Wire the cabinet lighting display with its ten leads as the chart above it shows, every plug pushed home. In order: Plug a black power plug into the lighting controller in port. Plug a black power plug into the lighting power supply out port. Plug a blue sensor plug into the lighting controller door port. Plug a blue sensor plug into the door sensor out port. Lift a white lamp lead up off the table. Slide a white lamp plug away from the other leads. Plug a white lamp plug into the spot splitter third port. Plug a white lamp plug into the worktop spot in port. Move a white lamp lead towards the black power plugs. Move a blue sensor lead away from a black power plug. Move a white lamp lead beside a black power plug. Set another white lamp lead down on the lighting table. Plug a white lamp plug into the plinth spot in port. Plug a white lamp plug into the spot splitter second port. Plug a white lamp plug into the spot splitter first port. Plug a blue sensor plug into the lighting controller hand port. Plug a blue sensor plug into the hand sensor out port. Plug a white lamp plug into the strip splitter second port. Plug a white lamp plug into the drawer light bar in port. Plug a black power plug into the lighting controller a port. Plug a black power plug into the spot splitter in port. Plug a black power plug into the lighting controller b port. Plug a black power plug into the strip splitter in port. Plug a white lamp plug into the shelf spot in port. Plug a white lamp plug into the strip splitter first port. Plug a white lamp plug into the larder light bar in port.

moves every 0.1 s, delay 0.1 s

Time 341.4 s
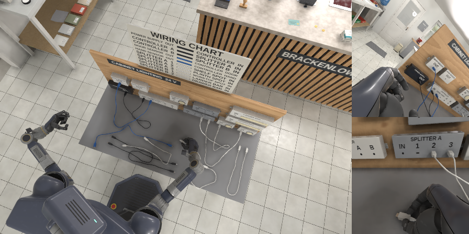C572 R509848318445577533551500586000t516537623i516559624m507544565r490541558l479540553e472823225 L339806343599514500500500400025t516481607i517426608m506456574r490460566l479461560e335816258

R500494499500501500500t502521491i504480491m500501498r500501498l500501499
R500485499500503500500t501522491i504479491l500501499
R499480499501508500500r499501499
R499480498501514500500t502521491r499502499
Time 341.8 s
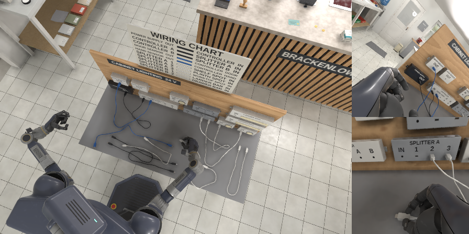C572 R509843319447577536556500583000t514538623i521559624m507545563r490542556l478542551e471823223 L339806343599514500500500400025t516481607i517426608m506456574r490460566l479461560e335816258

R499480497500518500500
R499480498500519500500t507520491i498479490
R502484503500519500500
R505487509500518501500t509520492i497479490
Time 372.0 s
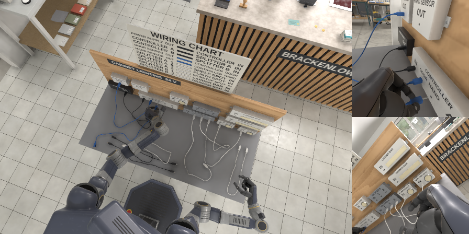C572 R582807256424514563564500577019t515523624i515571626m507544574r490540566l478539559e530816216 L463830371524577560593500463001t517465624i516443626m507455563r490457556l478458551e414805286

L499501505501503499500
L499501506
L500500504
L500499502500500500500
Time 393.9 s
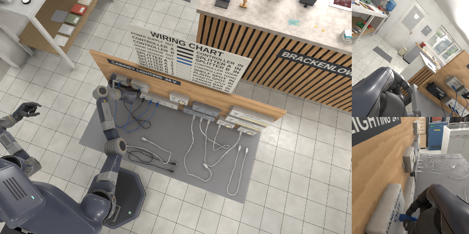C572 R439798387532575558588500452000t513537623i516558625m507545563r489543556l478542551e417782299 L289806361599514501501500400019t515477624i515429625m507457574r490460566l478461559e287817278

R502501508t506531484
hold
hold
hold
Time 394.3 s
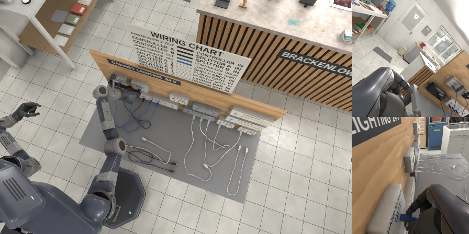C572 R440797387532575558588500452000t511538622i516559625m507545563r489543556l478542551e417781299 L289806361599514501501500400019t515477624i515429625m507457574r490460566l478461559e287817278

hold
R503501503
R504500500t506523490i505473487
R505500498t502508497i502491497
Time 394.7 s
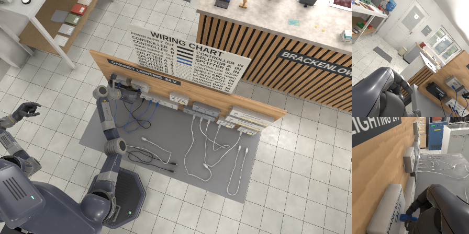C572 R440797387531575559588501452000t511538622i516559625m507545563r489543556l478542551e418782298 L289806361599514501501500400019t515477624i515429625m507457574r490460566l478461559e287817278

R504500497t499500500i500501500
Rt499499500i499503500
R503499496t500501499i499501500
R499494488t500500499i499502500
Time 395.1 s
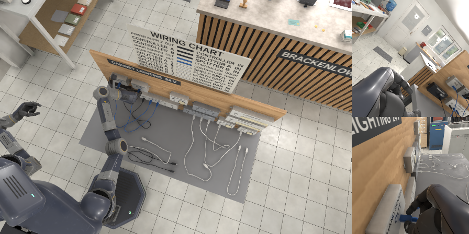C572 R440797386531575559588501453003t511534623i516561625m507545563r489543556l478542551e419784297 L289806362599514501501500400019t515477624i515429625m507457574r490460566l478461559e287817278

R495489479500499500500t501495500i499506500m500500502r500499501l500499501
R493490473500495500500t503489501i500509500l500500503
R491496471500489500500t503489502i500508500m500499507r500498506l501498505
R488503476500485500500t503493501m500498508r500499504l501499503
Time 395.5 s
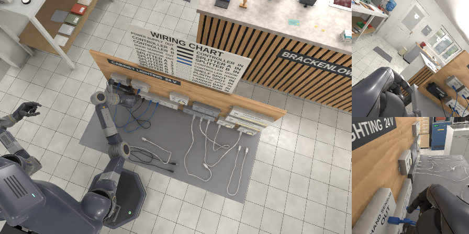C572 R437794376526575561592501460016t513526624i515568625m507545565r490542558l478541554e422793291 L289806362599514501501500400019t515477624i515429625m507457574r490460566l478461559e287817278

R485507482499483500500m500499508r500498507l501498505
R482509487499483500500m500500502l501499504
R481511489500483500500m500500502r500499505l501499503
R481511490500482500500m500500502r500500502l500500502e508517481
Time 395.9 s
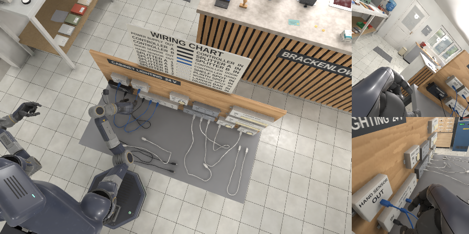C572 R428798370509575565599501485018t515524624i515570625m507544572r490540565l479539559e424804282 L289806362599514501501500400019t515477624i515429625m507457574r490460566l478461559e287817278

R482511490500482500500
R482511491500482500500
R481511492500482500500
R481511493500482500500
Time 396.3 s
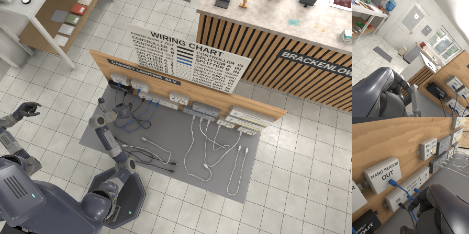C572 R419803367491575565599500513018t515523624i515570625m507544574r490540566l478539560e426810273 L289806362599514501501500400019t515477624i515429625m507457574r490460566l478461559e287817278

R481512493500482500500
R481512493500482500500
R481511493500482500500
R482511493499482500500
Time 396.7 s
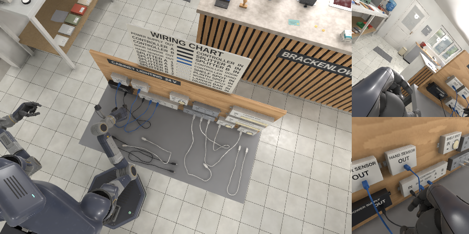C572 R410809364474576560592500540018t515523624i515570625m507544574r490540566l478539560e427815265 L289806362599514501501500400019t515477624i515429625m507457574r490460566l478461559e287817278

R481512493500482500500
R481512494500483500500
R481511494500483500500
R481511494500482500500
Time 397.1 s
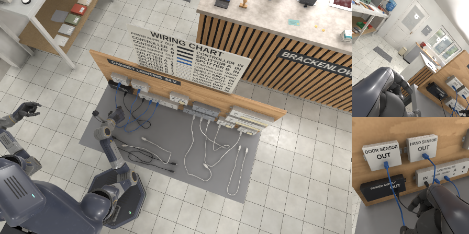C572 R400814362459576550578500563018t515523624i515570625m507544574r490540566l478539560e428818258 L289806362599514501501500400019t515477624i515429625m507457574r490460566l478461559e287817278

R480512494500482500500
R480511494500482500500
R481511494500482500500
R483511495500483500500e506500496
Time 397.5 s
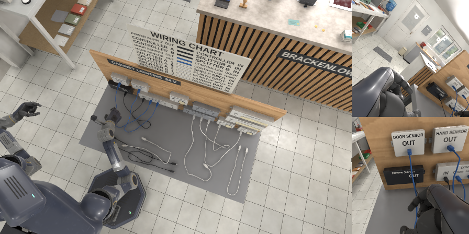C572 R391819359447577537558500582018t515523624i515570625m507544574r490540566l478539560e428819254 L289806362599514501501500400019t515477624i515429625m507457574r490460566l478461559e287817278

R484510495500486500500
R491505497501492500500
hold
hold
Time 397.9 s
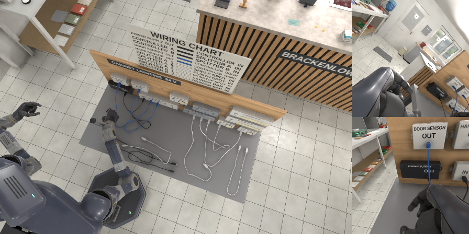C572 R386822358443577530546499589018t515523624i515570625m507544574r490540566l478539560e430819254 L289806362599514501501500400019t515477624i515429625m507457574r490460566l478461559e287817278

hold
B499497500
B497488500
B494475500
R504498496500500501500 B490463499
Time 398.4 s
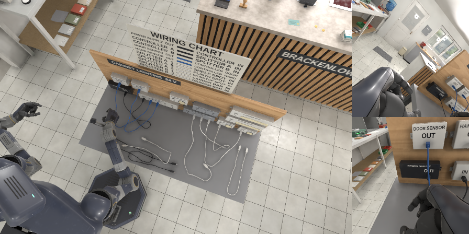C572 R388822357443577530546499589018t515523624i515570625m507544574r490540566l478539560e434820250 L291807360599513501501500400019t515477624i515429625m507457574r490460566l478461559e292817274

B487453499
B486446499
B485442499
B484441499
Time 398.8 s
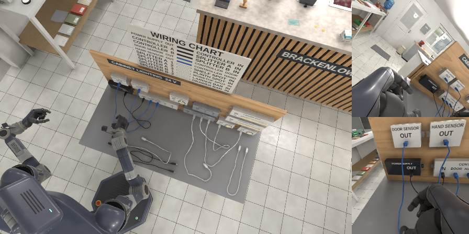C572 R408822343443576530547500588018t515523624i515570625m507544574r490540566l478539560e454820237 L311806347599514500500500400019t515477624i515429625m507457574r490460566l478461559e312817261

B485443499
B487448499
B489456499
B491467499
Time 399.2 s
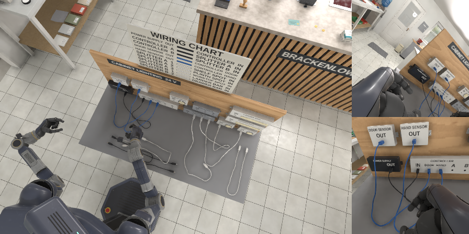C572 R429822329443576530547500588018t515523624i515570625m507544574r490540566l478539560e473819223 L332806333599514500500500400019t515477624i515429625m507457574r490460566l478461559e331817248

B494479499
hold
hold
hold
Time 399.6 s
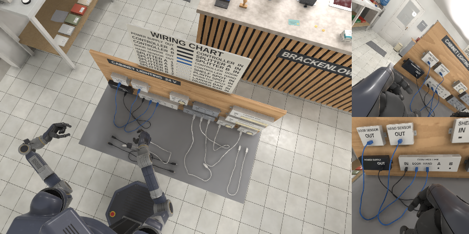C572 R436822324443576531547500588018t515523624i515570625m507544574r490540566l478539560e478819220 L339806329599514500500500400019t515477624i515429625m507457574r490460566l478461559e336817245

hold
hold
hold
hold
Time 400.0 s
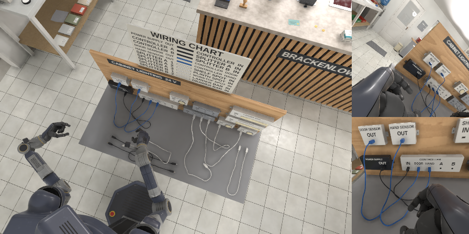C572 R435822325443576530547500588018t515523624i515570625m507544574r490540566l478539560e478819220 L338806329599514500500500400019t515477624i515429625m507457574r490460566l478461559e336817245

hold
R499500500
hold
R502500498
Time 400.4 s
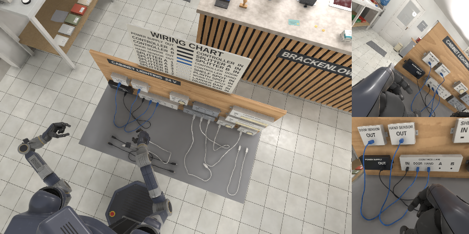C572 R435822325443576530547500588018t515523624i515570625m507544574r490540566l478539560e478819220 L338807329599514500500500400019t515477624i515429625m507457574r490460566l478461559e336817245

R507506496
R513514494
R518522493
R521527493500499500500
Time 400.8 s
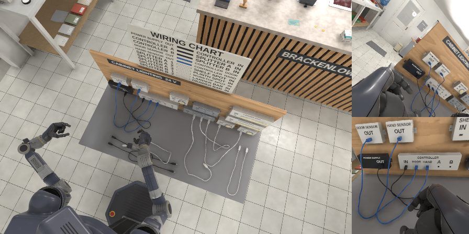C572 R439826324443576530547500588018t515523624i515570625m507544574r490540566l478539560e477821214 L338806329599514500500500400019t515477624i515429625m507457574r490460566l478461559e336817245

R519528493
R515526494
R509522496
R503517497
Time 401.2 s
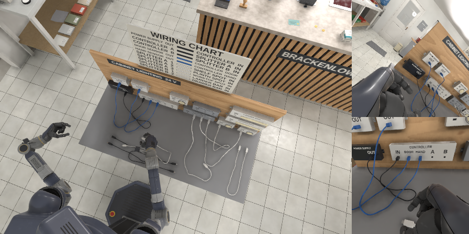C572 R446838321442576530546500589018t515523624i515570625m507544574r490540566l478539560e474823207 L338806329599514500500500400019t515477624i515429625m507457574r490460566l478461559e336817245

R501509498500500499500
R501503499
hold
hold
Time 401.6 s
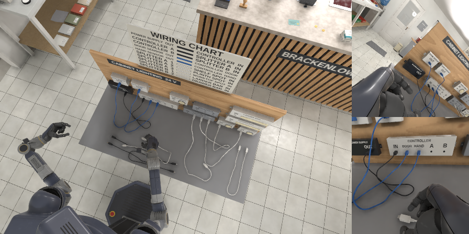C572 R446842321443577529546500589018t515523624i515570625m507544574r490540566l478539560e474823206 L338806329599514500500500400019t515477624i515429625m507457574r490460566l478461559e336817245

R500502504500498500500
R501506508500497500500t501502500i500498500
R501509506t501505499i500495499l501500499
R501511501500499500500t500502500i499498500l501500500
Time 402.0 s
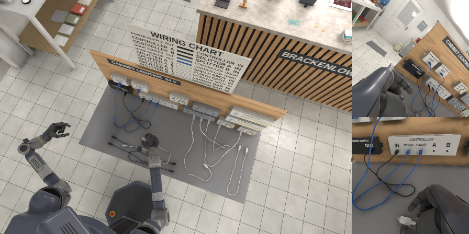C572 R446845324442577528543500590016t515525624i515569625m507544574r490540566l478539560e475822209 L338806329599514500500500400019t515477624i515429625m507457574r490460566l478461559e336817245

R501510499t500503500i500497500
R501507498t501510498i502490498m500500498r500501498l500500498
R500503499t500500501i500498500m499500500r501500500l499500500
Rt501508499i501491498m500500499r500500499l500500499
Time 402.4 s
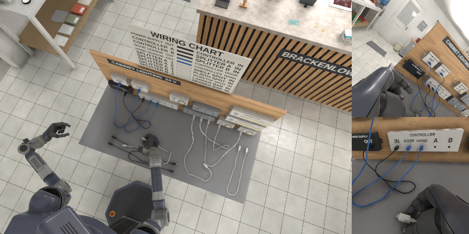C572 R446848324442577527543500590005t516532623i516561624m507544573r490540565l479539558e475823208 L338806329599514500500500400019t515477624i515429625m507457574r490460566l478461559e336817245

R501500499t499495501i498505501m500500501r500500501l500500501
Rt499500501i499500501m500500501r500500501
Rt499501501i500500501
Ri500498501
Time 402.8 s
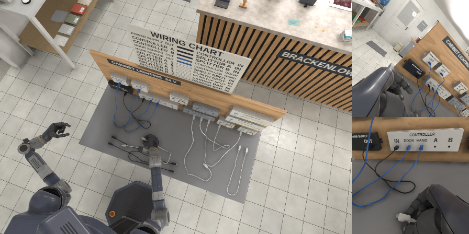C572 R446848324442577527543500590007t516531624i515562625m506543574r490540566l478539559e475823209 L338806329599514500500500400019t515477624i515429625m507457574r490460566l478461559e336817245

Rt499504500i500496500
Rt499505500i500496500
Rt499505500i501495500
Rt499501500i500499500
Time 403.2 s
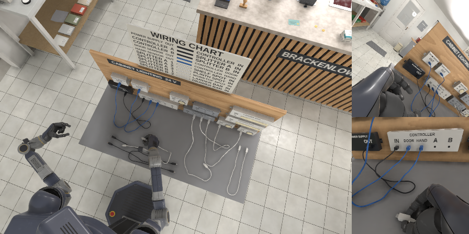C572 R446848324442577527543500590002t516534625i516559626m506543574r490540566l478539559e475823209 L338806329599514500500500400019t515477624i515429625m507457574r490460566l478461559e336817245

Rt500509497i502491497m500500499r500500499l501500499
Rt501518493i503482493m500500497r500500497l501500497
Rt501524490i504477490
Rm500500497r500500497
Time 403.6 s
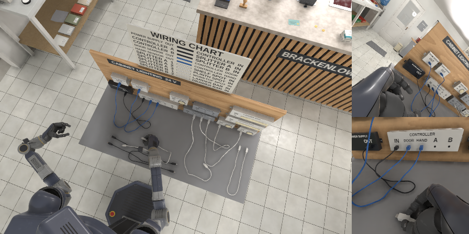C572 R446848324442577527543500590000t517536624i516558625m506544572r490540564l479539557e475823209 L338806329599514500500500400019t515477624i515429625m507457574r490460566l478461559e336817245

Rt501524490i504477489m500500497r500500497l501500498
Rt501523491m500500497l501501498
Rm500500497r500500497l500501498
Ri504477490m500500497r500500497l500500498
R500499498t502525489i505476489m500500497l500500498
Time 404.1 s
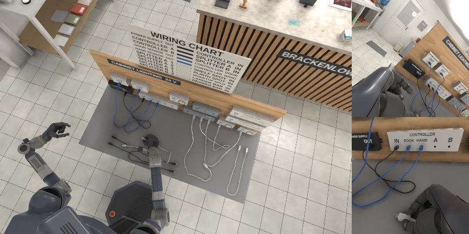C572 R446848324442577527543500590000t517536624i516557625m506544568r491540560l479540554e475823209 L338806329599514500500500400019t515477624i515429625m507457574r490460566l478461559e336817245

R500491498t502526489i505475488m500500497r500501497l500501498
R501481499501502501500t501523491i503478490m500500497l500501498
R504470499501508500500t501515495i503485495m500500497
R508465498500513500500t500512496i502488496m500501498r499501499l500501499
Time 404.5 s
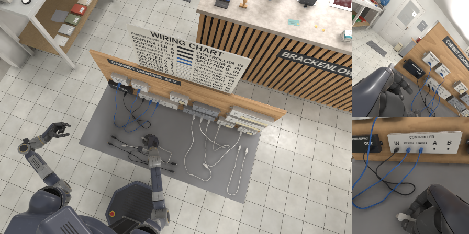C572 R447843324443577529546500589000t516536624i516558625m506544564r491541557l479541552e475823209 L338806329599514500500500400019t515477624i515429625m507457574r490460566l478461559e336817245

R523468500500516500500t501513496i501487495
R538475502500518500500t502516494i502483493r499501499
R546480503500519500500t501514495i502485494r500502499
R547482503500519500500t502516494i503484494
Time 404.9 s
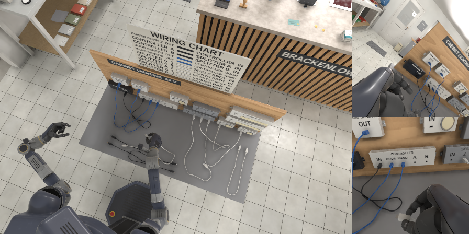C572 R459830325452577543567500575001t516535624i516558625m507545563r490542556l478542551e475822211 L338806329599514500500500400019t515477624i515429625m507457574r490460566l478461559e336817245

R547483502500519500500t501514495i502486495m500500499
R547484502500519500500t501512496i502488496e510496511
R547485503500518500500
R548485503500518500500
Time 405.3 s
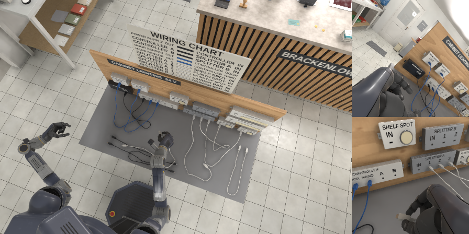C572 R480823327466577555585500552001t516535624i516558625m507545562r490543556l478542551e479821215 L338806329599514500500500400019t515477624i515429625m507457574r490460566l478461559e336817245

R548485503500519500500
R547486503500519499500
R547486504500519499500
R547486504500519500500
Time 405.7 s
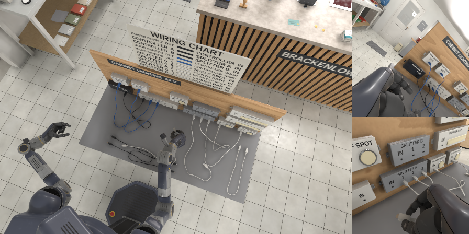C572 R502817329483577562596500526001t516535624i516558626m507545562r490543556l478542551e483817223 L338806329599514500500500400019t515477624i515429625m507457574r490460566l478461559e336817245

R547485504500519500500
R547486505500519500500t502512496
R547486506500519500500t502513496i502486495m500500501e515482524
R547486506500519499500e516479525
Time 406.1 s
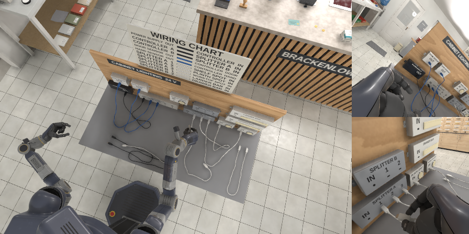C572 R523811332501577564600501498001t516535624i516558626m507545562r490543556l478542551e488811233 L338806329599514500500500400019t515477624i515429625m507457574r490460566l478461559e336817245

R546486508500518499500t501512496i502488496
R543488510500517500500t501514496i502487495
R534491513500514500500t502516495i503484494
R524495515500509500500t502519493i503481492
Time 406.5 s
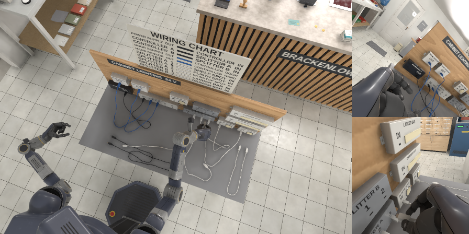C572 R543806336518577561596500471001t516535624i516558625m507545563r490543556l478542551e494800244 L338806329599514500500500400019t515477624i515429625m507457574r490460566l478461559e336817245

R515498515500504500500t502521491i504479491
R508500512t502524490i504477489
R503500507t502521492i504478491
Rt502518493i503481492m500500499
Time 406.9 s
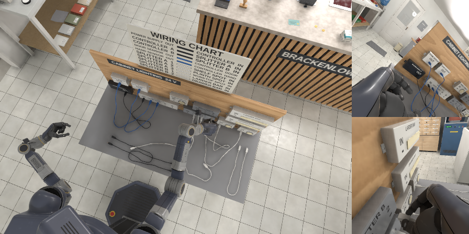C572 R549805342521577560594500466000t517536624i518558625m507545563r490543556l478542551e495794249 L338806329599514500500500400019t515477624i515429625m507457574r490460566l478461559e336817245

R500499498501500499500t501511496i499488495
R500499498
Ri502488496
hold
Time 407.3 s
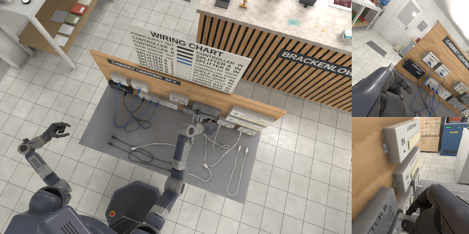C572 R549805342522577560594500466001t516535624i516558625m507545562r490543556l478542551e495795249 L338806329599514500500500400019t515477624i515429625m507457574r490460566l478461559e336817245

hold
R501499501499501500500
R501500503499502500500
R501500503
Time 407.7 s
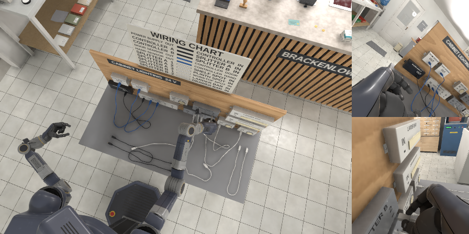C572 R549805343523577559594499465001t516535624i516558626m507545562r490543556l478542551e495793250 L338806329599514500500500400019t515477624i515429625m507457574r490460566l478461559e336817245

R501500502
R501499502
R501499501
R501499501500500500500t502513496i502486495m500500501
